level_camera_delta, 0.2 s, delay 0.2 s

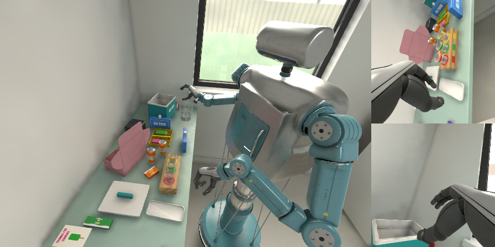R 3 555 1195, -76 52 39, -18 -74 64, 66, tips 15 6 124, 21 88 125, 4 87 126. L 93 640 435, -28 91 -29, 73 1 -68, 14, tips 15 -27 124, 16 -68 125, 6 -43 74. Base. Camera 837, 2 57 82, 100 -4 0

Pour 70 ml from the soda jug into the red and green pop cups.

R508526504476517488501t500501500i500500500m500500500 L500500500500500500499t500500500i500500500m500500500 B500500500
